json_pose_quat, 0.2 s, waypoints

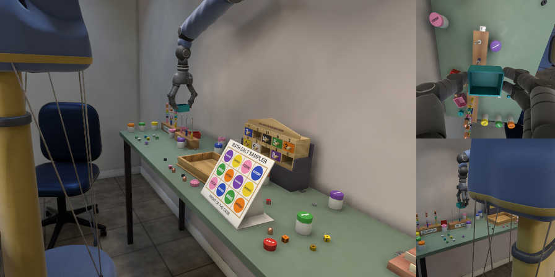R 618 -182 220, 5 5 -100, -97 23 -4, 60, tips 0 -41 176, 15 41 178, -15 41 178. Base. Camera -338 -1343 442, 68 68 -26, 72 -70 4
{"arm": {"position": [0.618, -0.182, 0.220], "rotation": [0.034, -0.621, 0.783, 0.003], "gripper": 0.060, "thumb": [0.000, -0.041, 0.176], "index": [0.015, 0.041, 0.178], "middle": [-0.015, 0.041, 0.178]}, "base": [0.000, 0.000, 0.000]}

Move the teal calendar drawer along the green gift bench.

{"arm": {"position": [0.582, -0.145, 0.193], "rotation": [0.029, -0.516, 0.856, -0.004], "gripper": 0.045, "thumb": [0.000, -0.028, 0.173], "index": [0.015, 0.029, 0.176], "middle": [-0.015, 0.029, 0.176]}}
